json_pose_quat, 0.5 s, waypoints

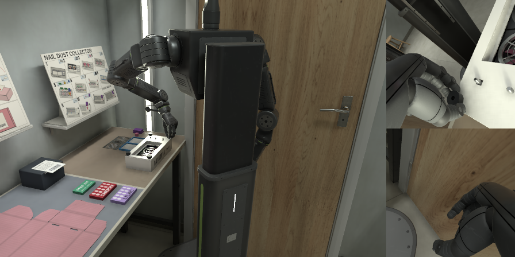R 124 -213 525, -13 22 -97, 89 -41 -22, 22, tips 12 15 104, 13 64 105, 5 37 62, -9 34 55, -18 33 49. L 356 35 836, 0 0 -100, 98 19 0, 16, tips 14 -25 104, 20 -53 106, 5 -55 106, -9 -36 47, -18 -35 42. Base. Camera -882 588 1400, 81 -46 -36, -48 -88 2
{"right": {"position": [0.124, -0.213, 0.525], "rotation": [0.131, -0.839, -0.529, -0.003], "gripper": 0.022, "thumb": [0.012, 0.015, 0.104], "index": [0.013, 0.064, 0.105], "middle": [0.005, 0.037, 0.062], "ring": [-0.009, 0.034, 0.055], "little": [-0.018, 0.033, 0.049]}, "left": {"position": [0.356, 0.035, 0.836], "rotation": [0.002, 0.638, 0.770, 0.000], "gripper": 0.016, "thumb": [0.014, -0.025, 0.104], "index": [0.020, -0.053, 0.106], "middle": [0.005, -0.055, 0.106], "ring": [-0.009, -0.036, 0.047], "little": [-0.018, -0.035, 0.042]}, "base": [0.000, 0.000, 0.000]}

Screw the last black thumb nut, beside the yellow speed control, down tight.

{"right": {"index": [0.012, 0.064, 0.105], "middle": [0.005, 0.036, 0.062], "little": [-0.018, 0.034, 0.049]}, "left": {"position": [0.355, 0.036, 0.836], "rotation": [0.001, 0.216, 0.976, 0.001], "gripper": 0.022, "thumb": [0.014, -0.022, 0.103], "index": [0.019, -0.057, 0.105], "middle": [0.005, -0.058, 0.105], "ring": [-0.009, -0.036, 0.046]}}
